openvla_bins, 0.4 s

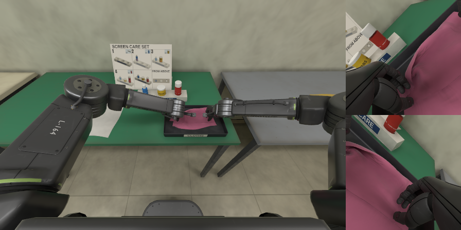R 206 17 666, 1 65 76, 0 -76 65, 14, tips 13 26 104, 20 53 106, 5 53 106, -8 34 56, -18 33 50. L 27 16 669, 0 66 75, -1 75 -66, 14, tips 13 -26 105, 20 -52 106, 5 -52 105, -8 -34 55, -18 -33 50. Base. Head 0 49. Camera 535, 0 -66 -75

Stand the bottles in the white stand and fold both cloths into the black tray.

130 134 122 128 128 128 44 128 128 128 128 128 128 128 128 128 128 128 128 128 128 128 132 138 120 128 128 128 46 128 128 128 128 128 128 129 127 128 128 128 128 128 128 128 128 128 128 128 128
